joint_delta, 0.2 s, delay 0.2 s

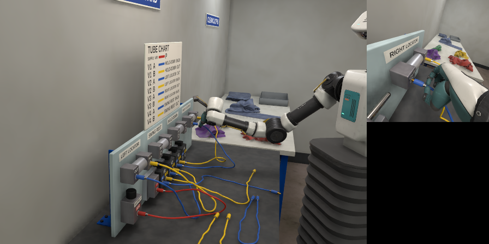R joints 33 25 71 -31 -92 105, 512 -574 1032, 33 -33 -88, -41 -89 17, 0, tips 18 36 107, 20 52 108, 6 44 68, -10 41 61, -21 40 55. Torso joints 425. Base. Camera 875 1066 1510, -16 -95 -26, -99 15 3

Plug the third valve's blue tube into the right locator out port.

R532492454488519501500t501505498i500495498m500500502r500500501l500499501
